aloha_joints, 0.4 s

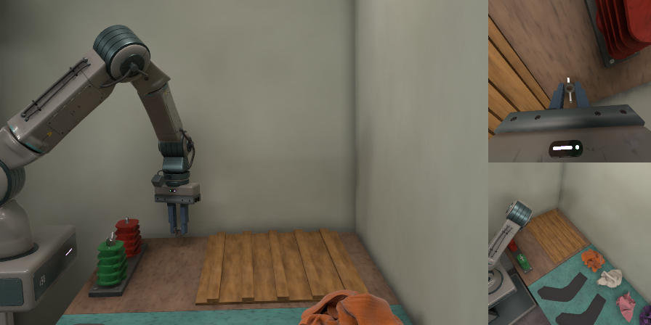R joints -1 45 50 114 -49 45 11, 417 294 49, -1 1 -100, -93 36 1, 20. Torso joints 499. Base. Camera 605 -1321 478, -1 99 -16, 100 0 -3
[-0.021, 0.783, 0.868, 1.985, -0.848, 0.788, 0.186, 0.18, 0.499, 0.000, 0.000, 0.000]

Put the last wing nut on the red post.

[0.165, 0.769, 1.163, 2.005, -0.864, 0.985, -0.486, 0.09, 0.498, 0.000, 0.000, 0.000]
